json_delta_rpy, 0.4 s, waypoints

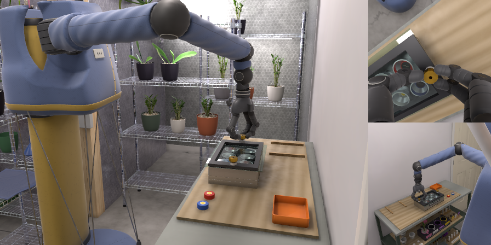R 800 -96 109, 1 0 -100, 65 76 0, 18, tips 0 -22 158, 15 18 158, -15 19 159. Base. Camera 871 -1509 551, -21 94 -26, 98 22 -1

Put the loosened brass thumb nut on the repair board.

{"arm": {"position": {"x": 1.4, "y": 0.6, "z": 0.4}, "rotation": {"roll": 0.0, "pitch": 0.5, "yaw": 44.8}, "grip": 0.02, "thumb": {"thumb_x": 0.0, "thumb_y": 10.1, "thumb_z": -4.0}, "index": {"index_x": 0.0, "index_y": -4.0, "index_z": -1.0}, "middle": {"middle_x": 0.0, "middle_y": -6.1, "middle_z": -2.0}}, "base": {"forward": 0.0, "left": 0.2, "turn_left": 0.0}}
